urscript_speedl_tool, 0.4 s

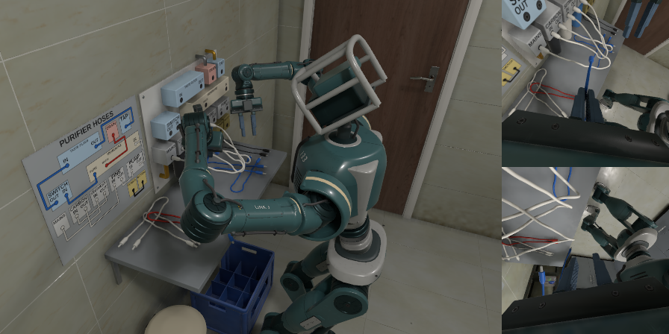R -1 644 1183, 12 89 -44, 98 -3 20, 28. L -126 608 982, 5 79 61, 100 1 -9, 5. Base. Camera 1763, 1 56 83, 100 -1 0

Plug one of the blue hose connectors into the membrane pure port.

speedl(in_tool([0.008, -0.087, 0.129, 0.33, -0.35, 0.51]), a=5) # right
rq_move(191) # right
speedl(in_tool([0.083, -0.028, -0.130, 0.07, 0.00, -0.11]), a=5) # left
rq_move(255) # left
set_base([0.000, 0.000, 0.000])
